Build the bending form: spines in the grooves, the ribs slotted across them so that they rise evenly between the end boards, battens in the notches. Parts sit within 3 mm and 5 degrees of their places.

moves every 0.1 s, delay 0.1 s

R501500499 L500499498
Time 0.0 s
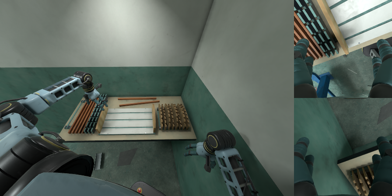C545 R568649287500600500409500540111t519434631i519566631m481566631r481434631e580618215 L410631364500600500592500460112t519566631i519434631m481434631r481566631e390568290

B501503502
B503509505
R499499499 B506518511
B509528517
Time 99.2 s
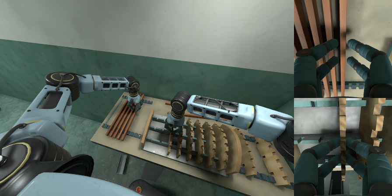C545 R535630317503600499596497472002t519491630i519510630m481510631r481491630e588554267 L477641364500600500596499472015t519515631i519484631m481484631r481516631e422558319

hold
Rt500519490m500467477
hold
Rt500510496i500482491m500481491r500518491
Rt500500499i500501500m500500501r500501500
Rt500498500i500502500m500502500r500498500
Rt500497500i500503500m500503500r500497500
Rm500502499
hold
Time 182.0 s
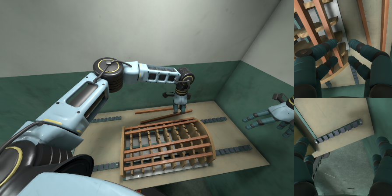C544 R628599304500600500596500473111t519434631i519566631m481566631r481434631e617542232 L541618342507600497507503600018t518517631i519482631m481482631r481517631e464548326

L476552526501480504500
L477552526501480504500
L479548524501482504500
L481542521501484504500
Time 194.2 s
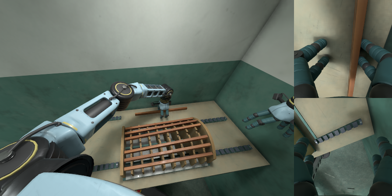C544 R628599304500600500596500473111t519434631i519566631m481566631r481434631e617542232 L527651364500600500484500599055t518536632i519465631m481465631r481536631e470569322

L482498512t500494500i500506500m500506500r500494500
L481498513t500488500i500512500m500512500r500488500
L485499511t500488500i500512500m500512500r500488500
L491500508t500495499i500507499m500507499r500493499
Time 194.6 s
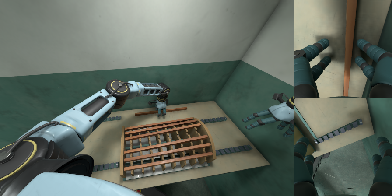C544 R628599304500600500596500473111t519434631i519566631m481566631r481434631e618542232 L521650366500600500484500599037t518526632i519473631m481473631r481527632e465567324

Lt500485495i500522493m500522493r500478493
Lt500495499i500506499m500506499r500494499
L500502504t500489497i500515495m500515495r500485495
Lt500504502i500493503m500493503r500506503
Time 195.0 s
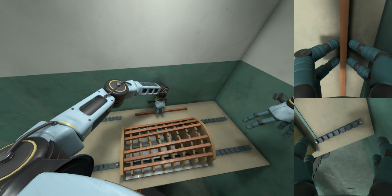C544 R628599304500600500596500473111t519434631i519566631m481566631r481434631e617542232 L520650367500600500484500599016t518517629i519485629m481486629r481515629e464567325

hold
Lm500490503r500509503
L500502503m500495501r500505501
Lm500498500r500502500
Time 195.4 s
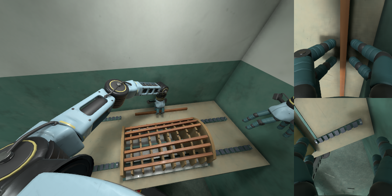C544 R628599304500600500596500473111t519434631i519566631m481566631r481434631e617542232 L520650368500600500484500599024t518520631i519480631m481479631r481520631e464567325

hold
hold
L501502503500502500500
L501502502500503500500t500496500i500505500m500504500r500495500
hold
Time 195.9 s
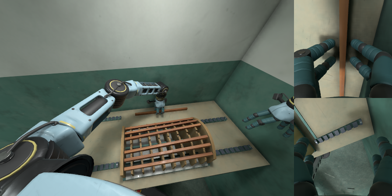C544 R628599304500600500596500473111t519434631i519566631m481566631r481434631e617542232 L520650368500600500486500599024t518520631i519480631m481479631r481521631e464567325

Lt500496500i500505500m500504500
Lt500496500i500505500m500504500r500495500
Lt500496500i500505500m500504500r500495500
Lt500496500i500505500m500504500r500495500
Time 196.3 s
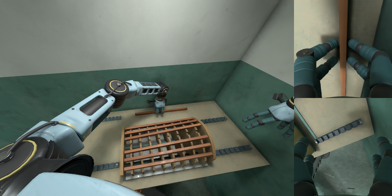C544 R628599304500600500596500473111t519434631i519566631m481566631r481434631e617542232 L520650368500600500487500599014t518516631i519485631m481483631r481516631e464567325

Lt500496500i500505500m500504500r500495500
Lt500496500i500501500m500504500r500499500
Lt500501500m500504500r500500499
Lt500496498i500508497m500505498r500493497
Lt500487494i500522489m500518491r500479490
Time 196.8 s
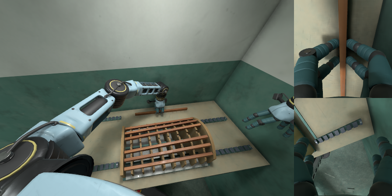C544 R628599304500600500596500473111t519434631i519566631m481566631r481434631e617542232 L520650368500600500487500599010t518513631i519487632m481487631r481513631e464567325

Lt500479489i500532481m500529483r500468482
Lt500477487i500535477m500532479r500466478
Lt500478488
hold
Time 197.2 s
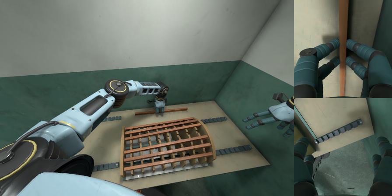C544 R628599304500600500596500473111t519434631i519566631m481566631r481434631e617542232 L520650368500600500487500599005t518511630i519489631m481489630r481510630e464567325

hold
L501501503
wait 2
L500501502
L500500502
L500495502
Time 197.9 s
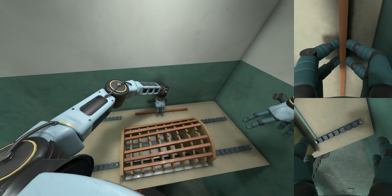C544 R628599304500600500596500473111t519434631i519566631m481566631r481434631e617542231 L520650368500600500487500599005t518511630i519489631m481489630r481510630e464567325

L500489502
L500477499
L499467495499500499500
L498458485
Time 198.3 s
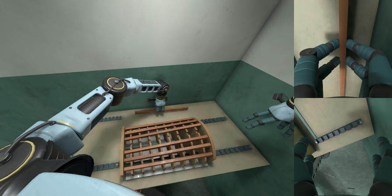C544 R628599304500600500596500473111t519434631i519566631m481566631r481434631e617542231 L520645367500600500487500599005t518511630i519489631m481489630r481510630e463565325

L497454473499500498500
L495456461499500497500e467456505
L494460453499500497500e468460502
L493466447499500497500e470464499
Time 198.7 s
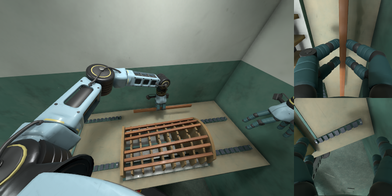C544 R628599304500600500596500473111t519434631i519566631m481566631r481434631e618542231 L519629356503600501486500599005t518511630i519489631m481489630r481510630e450550328

L492471444499500497500
L493475442499500496500
L493478440498500496500
L493480439498500496500
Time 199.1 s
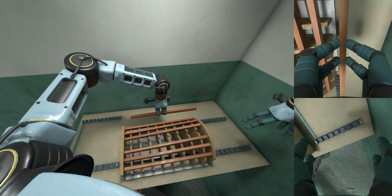C544 R628599304500600500596500473111t519434631i519566631m481566631r481434631e618542232 L517619337507600501486500599005t518511630i519489631m481489630r481510630e440542327

L492480439498500496500
L492482438499500496500
L492486439499500496500e498482495
L493496445499500496500e504487497
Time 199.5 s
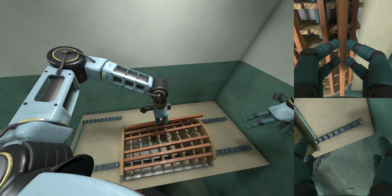C544 R628599304500600500596500473111t519434631i519566631m481566631r481434631e618542232 L516613319511599501486500599005t518511630i519489631m481489630r481510630e435539326

L493507453498500497500e510491499
L495515469
L497518482
L498514493t500479489m500532478r500468479
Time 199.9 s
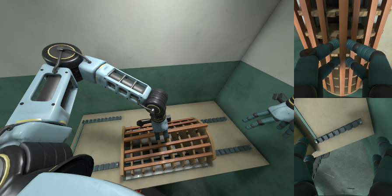C544 R628599305500600500596500473111t519434631i519566631m481566631r481434631e618542232 L514616304514599501486501599005t518511630i519489631m481489630r481510630e435537326

hold
hold
hold
hold
hold
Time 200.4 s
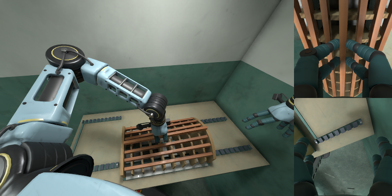C544 R628599304500600500596500473111t519434631i519566631m481566631r481434631e618542232 L514617303514599500486502599005t518511630i519489631m481489630r481510630e435537326

L499503502504499500500
L499505501509498501500
L498507500513497501500
L498508499515497502500
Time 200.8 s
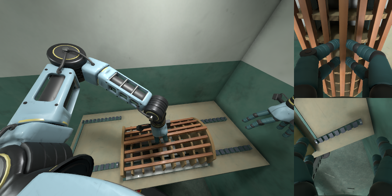C544 R628599304500600500596500473111t519434631i519566631m481566631r481434631e618542232 L514618303514599506485496599005t518511630i519489631m481489630r481511630e437537326

L499511497517497502500
L501513496519497502500
L501512496515497502500
L501508496508499501500
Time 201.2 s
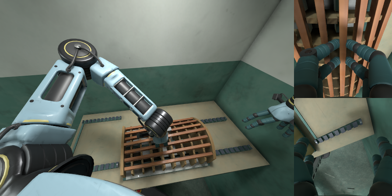C544 R628599304500600500596500473111t519434631i519566631m481566631r481434631e618542232 L514622302510596527482475595005t518511630i519489631m481489630r481510630e449533325

L500506500496500499500
L499505504486502498500
L498507508479503497500
L499508509476504497500
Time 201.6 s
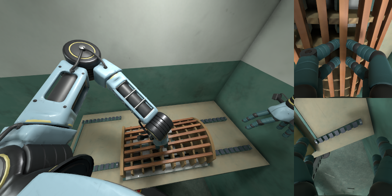C544 R628599304500600500596500473111t519434631i519566631m481566631r481434631e618542232 L514623302511598518482484597005t518511630i519489631m481489630r481511630e445536326

L500507508481503497500
L500505506487502498500
hold
L500502503497500499500
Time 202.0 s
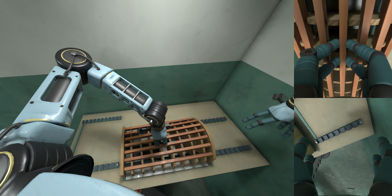C544 R628599304500600500596500473111t519434631i519566631m481566631r481434631e618542232 L514625303514599501485502599005t518511630i519489631m481489630r481511630e438540327

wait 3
Lt500489496i500519491m500518491r500482492
Lt500501500i500500501m500501500r500501500
Lt500502500i500498500m500498500r500502500
Lt500503500i500497500m500497500r500503500
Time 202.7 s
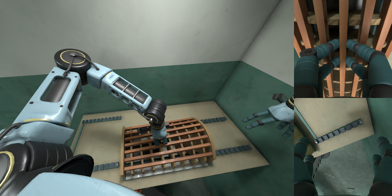C544 R628599305500600500596500473111t519434631i519566631m481566631r481434631e618542232 L514625304515599500485502599008t518512630i519488632m481488631r481512631e438541327

Li500498499
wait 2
Lt500501500i500498500m500499500r500502500
L499499502
L499494502t500502500i500498500m500498500r500502500e508492499
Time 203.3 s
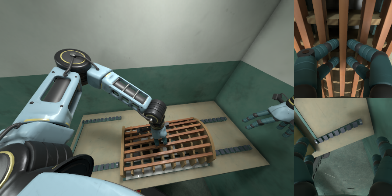C544 R628599304500600500596500473111t519434631i519566631m481566631r481434631e618542232 L514625303515599500485502599014t518515630i519485631m481485631r481515631e437541327

L499485502e506486497
L498475502t500501501r500501500
L495464501500500502500t500512501i500488500m500488501r500513500
L491456501500500504500t500524500i500476500m500476500r500524500
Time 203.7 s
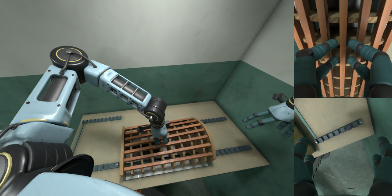C544 R628599304500600500596500473111t519434631i519566631m481566631r481434631e618542232 L514620303515599500485502599017t518516631i519484631m481484631r481516631e436538326

L485454500500500507500t500534500i500466500m500466500r500534500
L479459499500500509500t500538500i500461500m500461500r500539500
L477469498500501510500t500528499i500473500m500473500r500527500
L479479499499501509500t500516499i500481499m500481499r500519499
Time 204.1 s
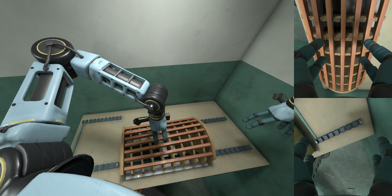C544 R628599304500600500596500473111t519434631i519566631m481566631r481434631e618542232 L509604303508600500484501599092t518556632i519448633m481448632r481553633e431531323

L485487500499500507500
Li500495499m500495499r500505499
hold
L498501502500500501500
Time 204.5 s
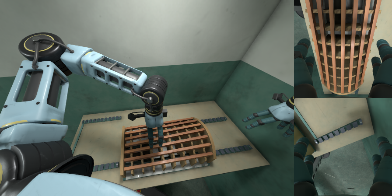C544 R628599304500600500596500473111t519434631i519566631m481566631r481434631e618542232 L505600302501600500485500599112t518566631i519435631m481435631r481565631e429529322

hold
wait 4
L499501503
hold
hold
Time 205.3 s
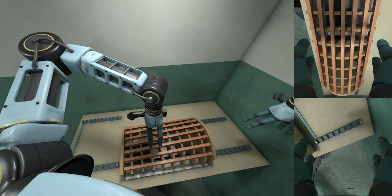C544 R628599304500600500596500473111t519434631i519566631m481566631r481434631e618542232 L504600302500600500485500599112t518566631i519434631m481435631r481566631e429529322

hold
hold
hold
hold
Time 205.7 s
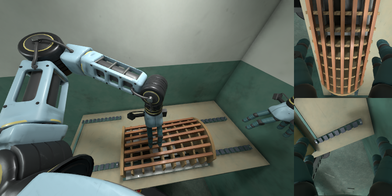C544 R628599304500600500596500473111t519434631i519566631m481566631r481434631e618542232 L504600302500600500485500599112t518566631i519434631m481435631r481566631e429529322

hold
hold
hold
hold
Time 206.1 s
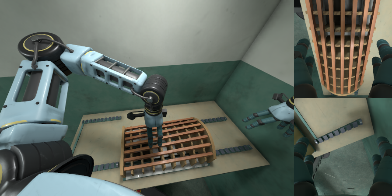C544 R628599304500600500596500473111t519434631i519566631m481566631r481434631e618542232 L504600302500600500485500599112t518566631i519434631m481435631r481566631e429529322

done
